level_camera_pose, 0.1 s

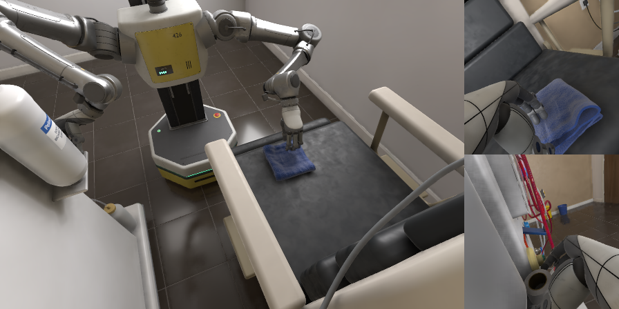R -506 498 392, -12 64 -76, -99 0 15, 39, tips 12 12 134, 16 89 135, 6 47 81, -11 43 71. L 188 711 601, 2 100 -9, -19 9 98, 40, tips 14 -22 134, 25 -78 135, 6 -78 135, -11 -79 131. Camera 1299, -4 79 61, 100 5 0
R373625348488564424401500515039t500500500i500500500m500500500r500500500 L547678400502600491481509598040t500500500i500500500m500500500r500500500

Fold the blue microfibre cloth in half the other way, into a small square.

R373624348 L547681400502600491481509598039t500501501
